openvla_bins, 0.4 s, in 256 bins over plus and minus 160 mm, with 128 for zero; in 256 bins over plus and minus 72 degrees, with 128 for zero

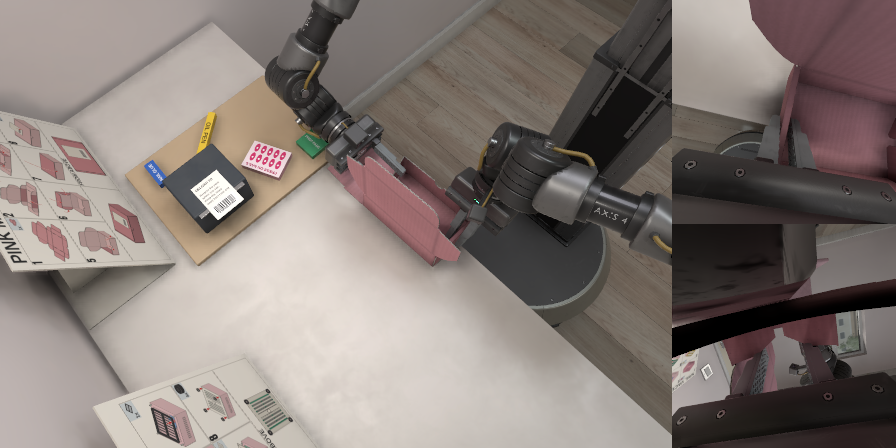R 100 -86 913, 69 70 -19, 72 -65 23, 42. L 220 21 885, -26 63 73, -69 -65 31, 12. Base. Camera 864, -7 -40 -91

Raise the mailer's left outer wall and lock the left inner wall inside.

128 128 128 128 128 128 101 128 127 128 128 128 128 18 128 128 128
